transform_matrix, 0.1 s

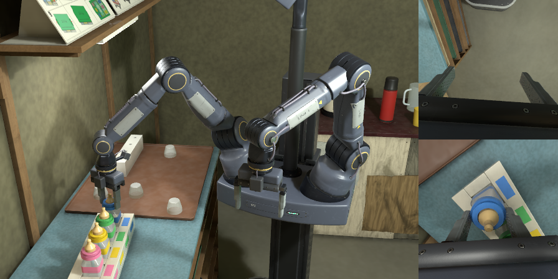R 372 -526 136, 1 0 -100, 20 98 0, 57. L 445 15 279, 0 0 -100, 0 100 0, 110. Base. Camera 1516 304 988, -84 -34 -41, -37 93 -1
right matrix: -0.980 0.200 0.010 0.372 0.200 0.980 -0.001 -0.526 -0.010 0.001 -1.000 0.136; gripper: 0.057
left matrix: -1.000 0.000 -0.002 0.445 0.000 1.000 0.002 0.015 0.002 0.002 -1.000 0.279; gripper: 0.110
base: 0.000 0.000 0.000

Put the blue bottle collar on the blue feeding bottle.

right matrix: -0.782 0.623 -0.001 0.371 0.623 0.782 0.005 -0.526 0.004 0.003 -1.000 0.134; gripper: 0.046
left matrix: -1.000 0.000 -0.001 0.445 0.000 1.000 0.001 0.015 0.001 0.001 -1.000 0.279
